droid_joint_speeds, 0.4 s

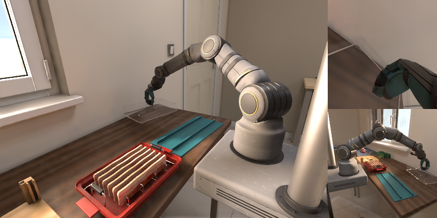R joints 33 53 27 67 -30 28 10, 658 -160 97, 0 0 -100, 98 -19 0, 18, tips 13 23 104, 18 53 105, 4 53 105. Torso joints 551. Base. Camera -16 537 410, 60 -73 -34, -78 -62 -3

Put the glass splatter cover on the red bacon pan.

[-0.21, -0.52, -0.05, 0.53, 0.01, -0.04, 0.33, 0.97, 0.000, 0.000, 0.000, 0.000, 0.000, 0.000, 0.000, 0.000, 0.000, 0.000, 0.000, 0.000, 0.000]
